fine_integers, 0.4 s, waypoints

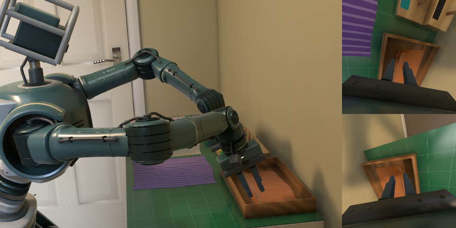R 575 -182 58, 37 0 -93, -93 2 -37, 22. L 579 21 56, 36 0 -93, 93 -1 36, 22. Base. Camera 254 -1339 582, 10 96 -25, 99 -11 -6
57450,-18244,5789,-19921,20282,-3798,2244,57903,2057,5559,20326,20070,3822,2243,0,0,0

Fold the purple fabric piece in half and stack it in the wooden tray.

55514,-18229,10629,-20509,20873,-2880,2244,56106,2030,10418,20895,20620,2825,2243,-11,7,0
